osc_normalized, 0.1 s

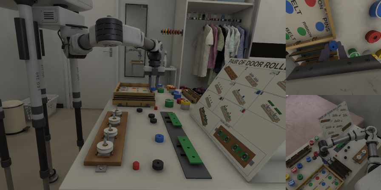R 639 131 79, 1 0 -100, 96 27 1, 26. Base. Camera 792 -794 274, -22 94 -25, 97 23 4

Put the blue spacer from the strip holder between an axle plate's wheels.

[-0.034, -0.147, 0.000, 0.000, 0.000, 0.000, 1.00, 0.000, 0.000, 0.000]
